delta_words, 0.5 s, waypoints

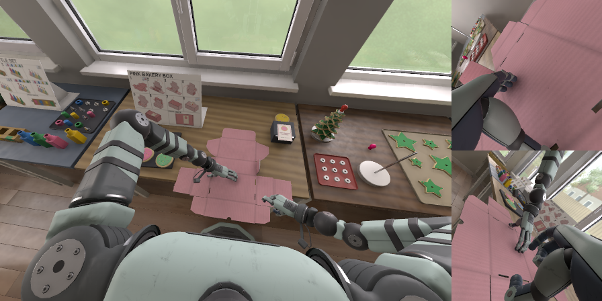R 174 644 135, -38 90 19, -71 -42 57, 28, tips 13 12 91, 13 68 92, 5 37 62, -8 34 55. L -20 740 290, 2 100 1, -99 2 15, 81, tips 12 31 89, 17 -110 90, 3 -111 90, -11 -111 87. Base. Head 7 58. Camera 737, 0 85 53, 100 0 0

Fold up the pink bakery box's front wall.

R left 81 down 25 near 35 tipaway 3 cw 13 tipleft 9 open 1t500500500i500499499m500500501r500500500 L left 5 down 11 away 1 ccw 1 tipleft 3t500498502i500500500m498517509r500500501 B500500500
